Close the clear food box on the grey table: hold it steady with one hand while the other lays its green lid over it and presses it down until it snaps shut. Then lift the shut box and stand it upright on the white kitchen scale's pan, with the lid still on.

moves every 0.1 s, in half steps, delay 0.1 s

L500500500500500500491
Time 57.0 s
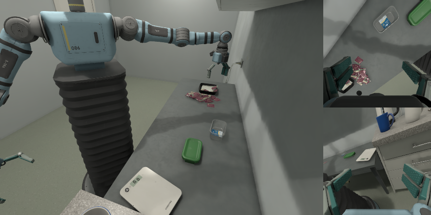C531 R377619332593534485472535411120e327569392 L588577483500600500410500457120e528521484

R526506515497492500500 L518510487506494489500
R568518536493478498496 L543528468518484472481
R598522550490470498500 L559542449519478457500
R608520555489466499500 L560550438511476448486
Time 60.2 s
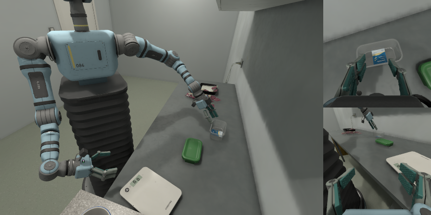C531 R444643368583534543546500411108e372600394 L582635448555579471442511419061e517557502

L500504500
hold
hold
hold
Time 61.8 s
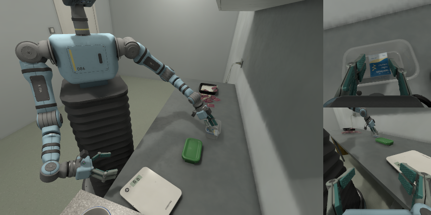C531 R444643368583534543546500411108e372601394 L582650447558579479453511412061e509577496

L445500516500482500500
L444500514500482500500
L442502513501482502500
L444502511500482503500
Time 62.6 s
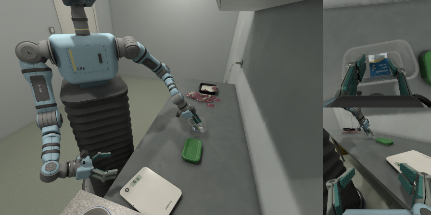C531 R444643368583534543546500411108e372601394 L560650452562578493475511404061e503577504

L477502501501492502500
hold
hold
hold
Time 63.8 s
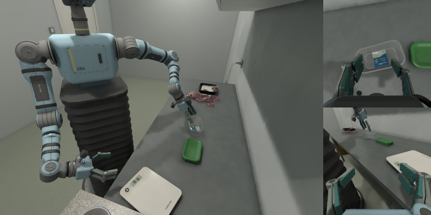C531 R443643368583534543546500411108e372601394 L550635453549587502467521408074e518553503

L504498505531528539500
L504498505528530542500
L502498506521530543500
L501500504515532545506
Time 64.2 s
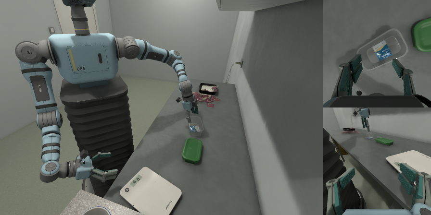C531 R443643368583534543546500411108e372602394 L551635454523596513442524422080e519556499

L503500503509534545500
L501500502504534544518
L503500503494534542500
L503502503486534541525
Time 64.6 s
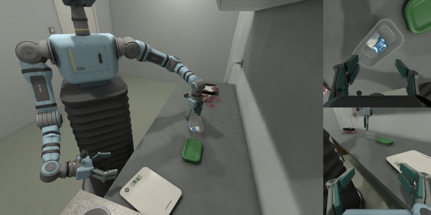C531 R444643368583534543546500411108e372602394 L552635455494599512420503440104e519563493

L504502502478532535500
L507502502471532530509
L507502502463530524500
L507502502458528515500
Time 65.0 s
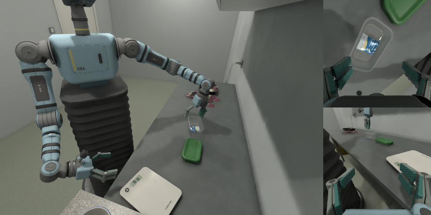C531 R443643368583534543546500411108e372602394 L553635455470595495412471463120e520566488

L508502503454524505500
L510502502451522495500
L511504504450518485500
L513504502451516477500
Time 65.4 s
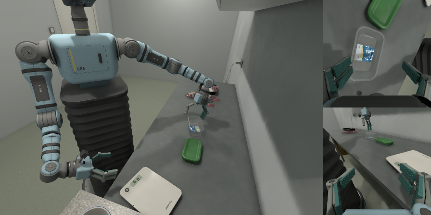C531 R444643368583534543546500411108e372601394 L554636455467590471408462487120e520564490

L513504502457512468500
L511502501459510462500
L508504501462508459500
L508504503468504459500
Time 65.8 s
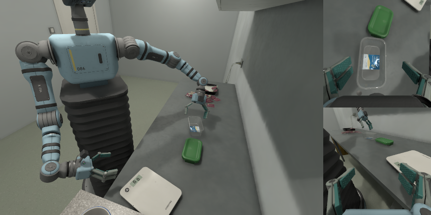C531 R443643368583534543546500411108e372601394 L557636455486581443401487507120e518555502

L507504505479502473500
hold
hold
hold
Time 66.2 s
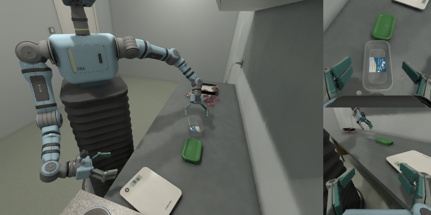C531 R444643368583534543546500411108e372601394 L558637455495577436400500508120e518553504

hold
L497500500
L496500501
hold
hold
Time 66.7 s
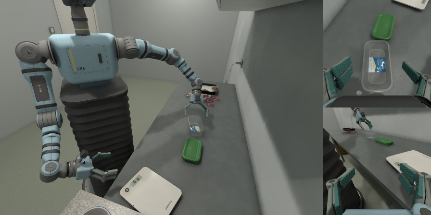C531 R443643368583534543546500411108e372601394 L557637456494577436400500508120e518552504

hold
L499524490
L501548480499500498494
L501556473499498498500
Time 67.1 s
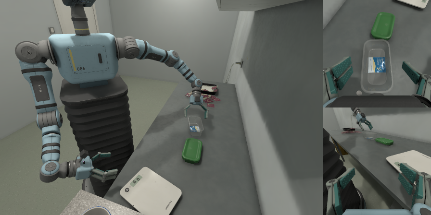C531 R443643368583534543546500411108e372602394 L557642454494576436400500509120e515561503

L499552474502498499493
L498540476
L497526479
L498514489
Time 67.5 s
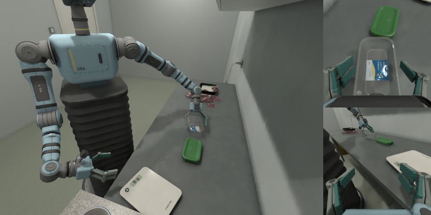C531 R444643368583534543546500411108e372602394 L557650448495576436400500508113e512572497

hold
hold
L501498502500500500473
hold
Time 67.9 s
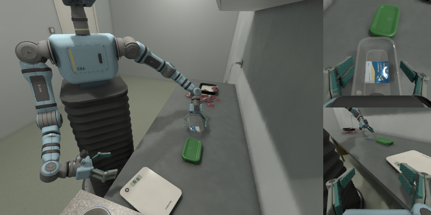C531 R443643368583534543546500411108e372601394 L557651448495577436400500508113e512573497

hold
L499500498
hold
hold
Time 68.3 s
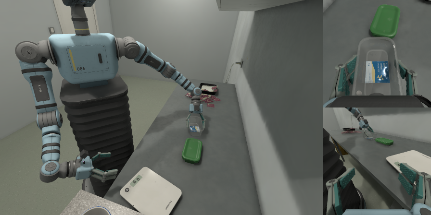C531 R444643368583534543546500411108e372601394 L557651448495577436400500508089e512573497

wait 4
L501500502
hold
hold
hold
L503472500
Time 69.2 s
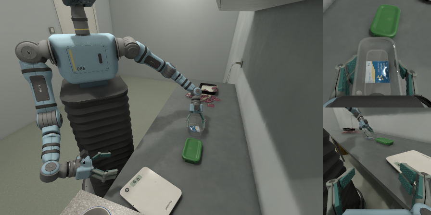C531 R443643368583534543546500411108e372601394 L557651448495577436400500508089e512573497

L497446497500502500500
L470446478500510500500
L439464457498518501500
L418480444498524501500
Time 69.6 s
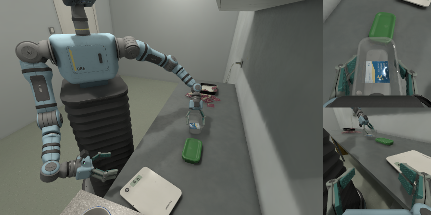C531 R444643368583534543546500411108e372601394 L552642444492577437401501513089e515560503

L410488438498526501500
L407492435498528501500
L408494437500528503500
L407494435500528503500
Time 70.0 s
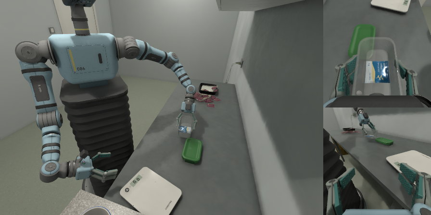C531 R444643368583534543546500411108e372601394 L533640431480577440405501532089e515560504

L410496435498528501500
L408496434498528501500
L408496434498526501500
L408498434498526501500
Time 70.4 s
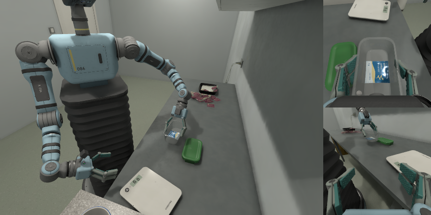C531 R444643368583534543546500411108e372602394 L514640418468577445413500550089e508574501

L411500437498528501500
L410500435498528501500
L410498435500526500500
L410500435500526500500
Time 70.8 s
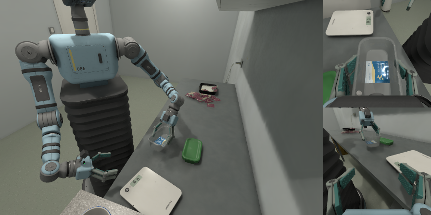C531 R444643368583534543546500411108e372602394 L495640404458577451424500565089e497592488

L408502434500528500500
L408502434498528501500
L416504440500524500500
L439520457500518500500
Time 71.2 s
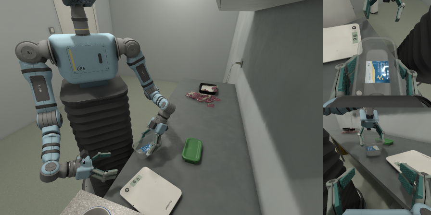C531 R443643368583534543546500411108e372602394 L478641393450577459437500577089e485601474

L469536479500510500500
L489544494
L500538500
L503524503
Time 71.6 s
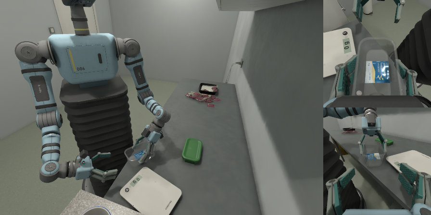C531 R444643368583534543546500411108e372602394 L472650388447576463442500582089e475605463

hold
hold
hold
L503498503500500500521
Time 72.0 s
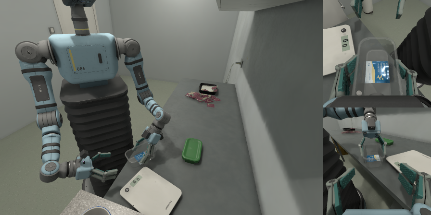C531 R443643368583534543546500411108e372601394 L472651388448577462442500581089e475605464

L507488505500500500526
L520464514
L535442525500500500523
L556442531500494500500
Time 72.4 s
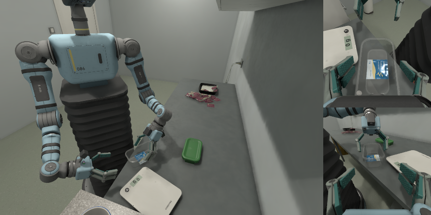C531 R443643368583534543546500411108e372601394 L476644391449577462441501581119e480603467

L575454535501488502500
L595480534500480503500
R500500500 L611498534500474503500
L619508534498470501500
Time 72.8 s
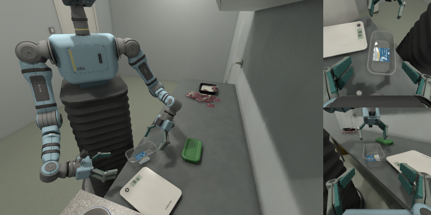C531 R443643368583534543546500411108e372601394 L495638398453577456431500573119e496595478

L621510536500468500500
L618510536502468499500
L621510536500468497500
L622510534500468497500
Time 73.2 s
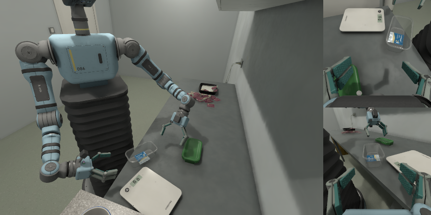C531 R443643368583534543546500411108e372601394 L520640406463576447417499556119e507585484

L624510536500468497500
L624512536500468497500
L612510532500468497500
L572506522500478497500
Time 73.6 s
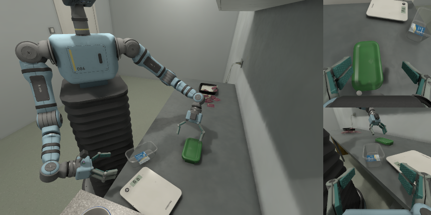C531 R443643368583534543546500411108e372601394 L542642412473576441408499540119e512581483

L528502508
hold
hold
R522516516 L493520477
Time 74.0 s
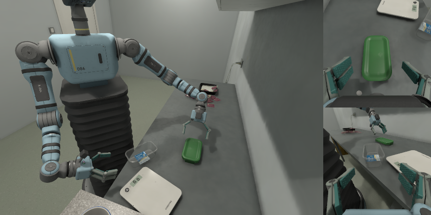C531 R443643368583534543546500411108e372601394 L548642414478576439406500533119e513579481

R544532533500500500497 L486540456502500499500
R554538538501500502500 L488546455
R554534538501500502493 L491542465
R546526535 L493536477
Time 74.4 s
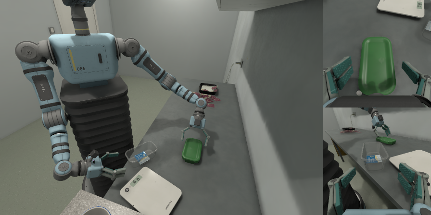C531 R454650376583533544547501412100e380600395 L546651406478576439406500534119e510584470

R538518528498500501496 L494530484502498499469
R531514524 L495518491
R527510519
R518504511
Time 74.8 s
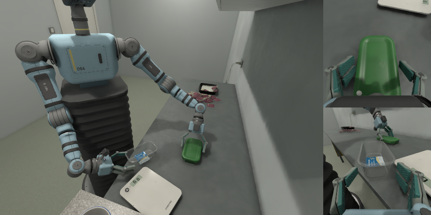C531 R460653381583534544547500412096e384599396 L545655403479577440406500533100e510585465

R507502505
hold
hold
hold
hold
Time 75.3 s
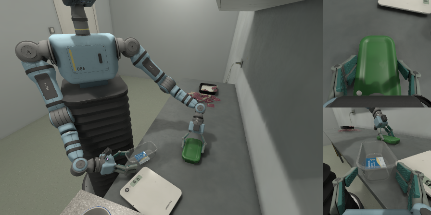C531 R462654382583534544547500412096e386599396 L545655403479577440406500533097e509586465

R500502500500502500500
R499504498
R499506498
R499508498
R502506499
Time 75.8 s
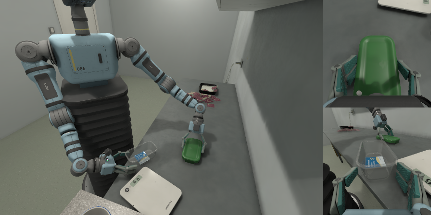C531 R462655382583534543546500411096e386598395 L545655403479577440406500533097e509586465

R500506500
R500500500500500500479
hold
hold
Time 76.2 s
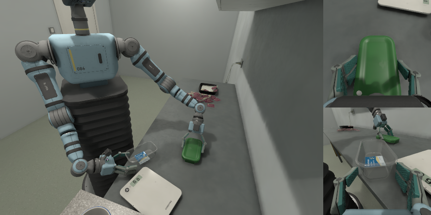C531 R462655381584534543546499411081e386598395 L545655403479577440406500533097e509586465

hold
R498502504
hold
L494488500
R500502503 L480458496
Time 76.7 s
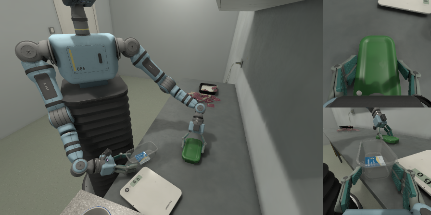C531 R462655381584534543546499411077e386598395 L545655403479577440406500533097e509586467

L458434494
L431424491
L412432486497506503500
L395444482494516502500
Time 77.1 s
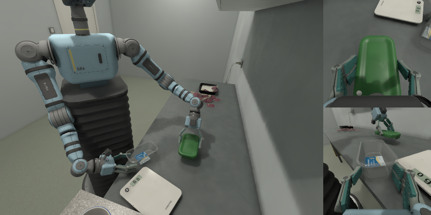C531 R462655381584534543546499411077e386598395 L534642402481578440405502532097e508584483

L388462480493526504500
L378476478491536502500
L375484478490542501500
L374490479490542501500
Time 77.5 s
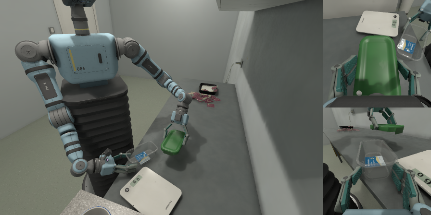C531 R462655381584534543546499411077e386598395 L511635398470575441413504549097e502589486

L377492480490542501500
L375494478490542501500
L388500480491540502500
L413518485494530502500
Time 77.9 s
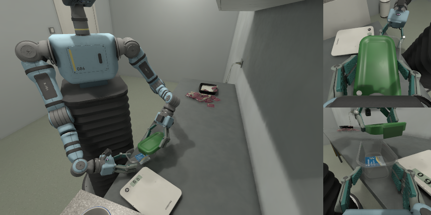C531 R462655381584534543546499411077e386598395 L485633393455572447431510571097e489599479

L445526492497520503500
L473516497498510501500
L494504500
hold
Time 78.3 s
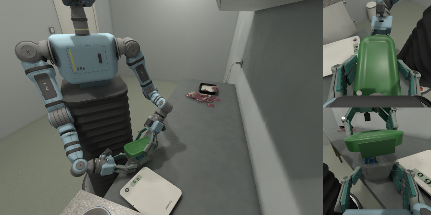C531 R462655381584534543546499411077e386598395 L475637392448570451440511579097e482602476

hold
L503508500
L506518500
L506520500
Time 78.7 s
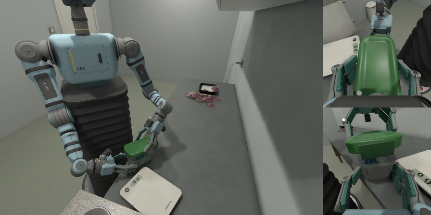C531 R462655381584534543546499411077e386598395 L476639392448570451440510579097e482602475

L503518500
L500512497
L498506494
L499502490
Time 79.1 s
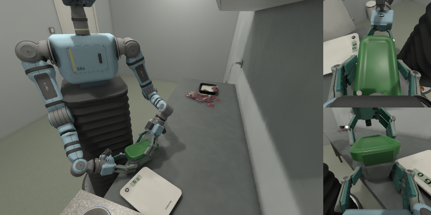C531 R462655381584534543546499411077e386598395 L476642391448570451440510579097e481603474

L499502490
L499502493503500495500
L499504493506498492500
L499504493508498493500
